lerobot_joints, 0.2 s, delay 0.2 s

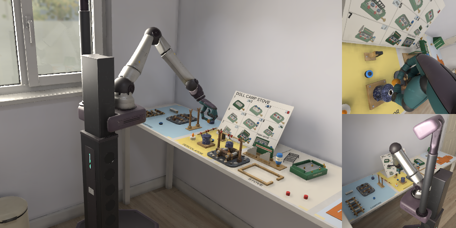R joints -8 44 -38 108 -32 13 64, 480 -264 133, -20 -14 -97, 58 -82 0, 5, tips 17 31 108, 19 57 110, 6 45 62, -10 43 55, -22 42 50. Torso joints 712. Base. Camera -1004 -1306 746, 71 64 -31, 68 -73 4
{"j1.pos": -8.1, "j2.pos": 43.9, "j3.pos": -37.8, "j4.pos": 108.3, "j5.pos": -32.1, "j6.pos": 12.8, "j7.pos": 64.4, "grip.pos": 5, "thumb_x.pos": 17.1, "thumb_y.pos": 31.3, "thumb_z.pos": 108.2, "index_x.pos": 19.1, "index_y.pos": 56.9, "index_z.pos": 109.7, "middle_x.pos": 6.2, "middle_y.pos": 44.8, "middle_z.pos": 62.2, "ring_x.pos": -10.2, "ring_y.pos": 43.3, "ring_z.pos": 55.3, "little_x.pos": -22.2, "little_y.pos": 41.8, "little_z.pos": 50.3, "t1.pos": 711.8, "forward.pos": 0.0, "left.pos": 0.0, "turn_left.pos": 0.0}

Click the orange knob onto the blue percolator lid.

{"j1.pos": -5.5, "j2.pos": 48.6, "j3.pos": -43.3, "j4.pos": 115.1, "j5.pos": -33.9, "j6.pos": -2.2, "j7.pos": 63.3, "grip.pos": 0, "thumb_x.pos": 17.0, "thumb_y.pos": 39.3, "thumb_z.pos": 102.3, "index_x.pos": 21.2, "index_y.pos": 43.8, "index_z.pos": 101.6, "middle_x.pos": 6.2, "middle_y.pos": 45.5, "middle_z.pos": 62.3, "ring_x.pos": -10.3, "ring_y.pos": 43.2, "ring_z.pos": 54.7, "little_x.pos": -21.8, "little_y.pos": 41.7, "little_z.pos": 50.3, "t1.pos": 711.8, "forward.pos": -0.1, "left.pos": 0.0, "turn_left.pos": 0.0}
